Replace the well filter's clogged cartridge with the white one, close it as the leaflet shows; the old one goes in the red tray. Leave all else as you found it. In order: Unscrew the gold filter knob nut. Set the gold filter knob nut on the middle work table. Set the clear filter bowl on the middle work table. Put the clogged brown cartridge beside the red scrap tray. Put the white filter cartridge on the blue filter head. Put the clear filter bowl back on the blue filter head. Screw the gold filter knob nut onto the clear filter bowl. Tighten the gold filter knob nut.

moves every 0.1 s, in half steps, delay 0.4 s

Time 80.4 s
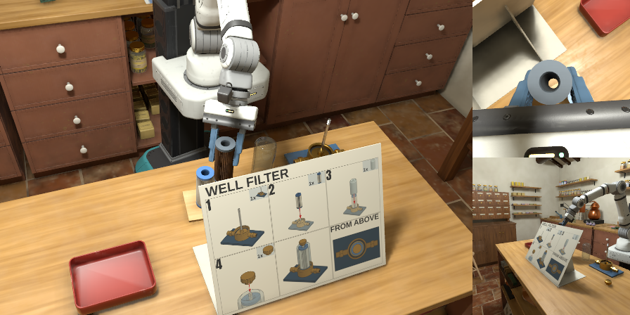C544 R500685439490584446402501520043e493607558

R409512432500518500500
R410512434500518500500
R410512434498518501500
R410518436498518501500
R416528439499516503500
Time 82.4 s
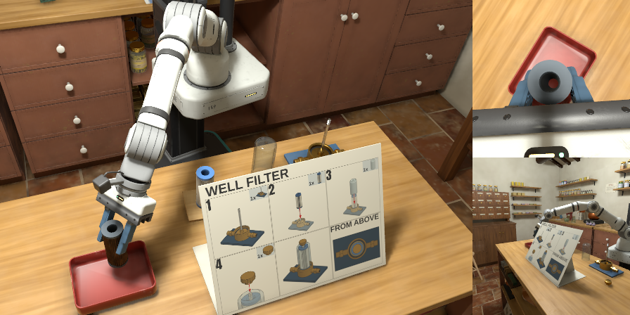C544 R446708399470584454416500555043e476643517

R501526502
R500512500
hold
R500504500500500500500
hold
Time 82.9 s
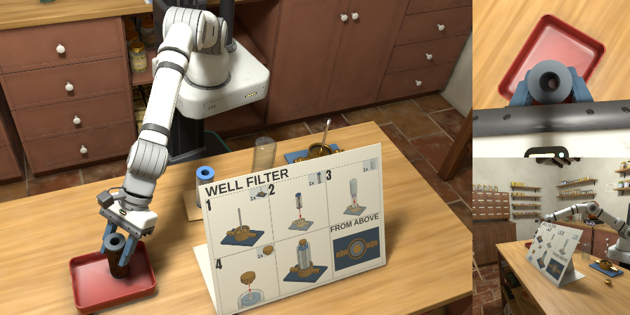C544 R446719399470584454416500555043e476646515

hold
R500504500500500500518
hold
hold
hold
hold
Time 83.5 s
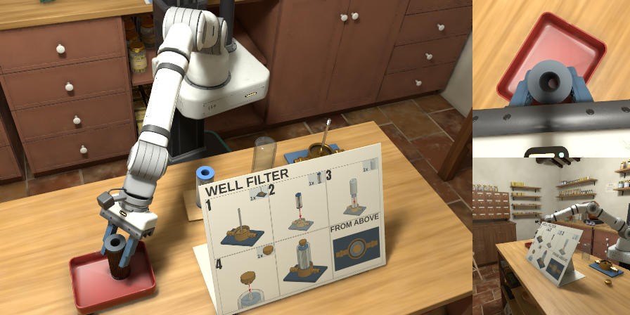C544 R446720399470583454416500555043e475646515

hold
hold
hold
R504474507500500500511
R509450516
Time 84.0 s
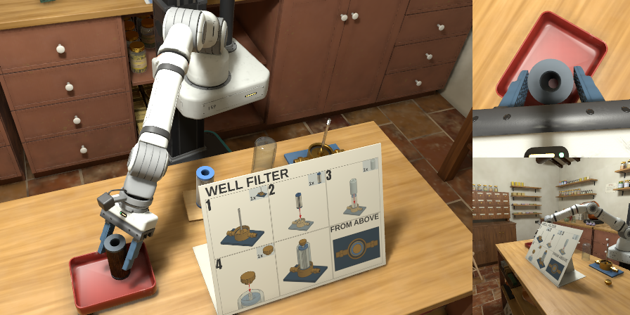C544 R446720399470583454416500555061e476646515

R517426526
R523424533
R533440544500496500500
R545462555500494500500
R557482568500492500500
R567492578500490500500
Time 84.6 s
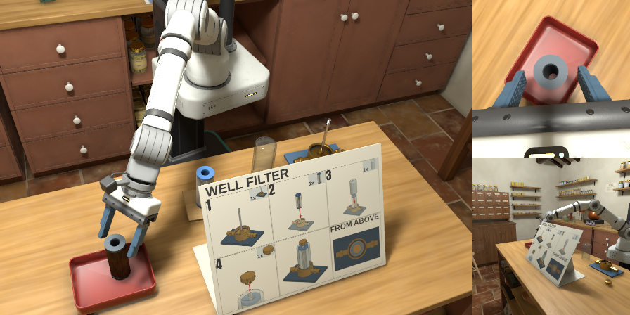C544 R448709403470583454416500555072e477640519

R570498583500488500500
R568498583500490500500
R570498583502490499500
R570496583502490499500
R570496583500488500500
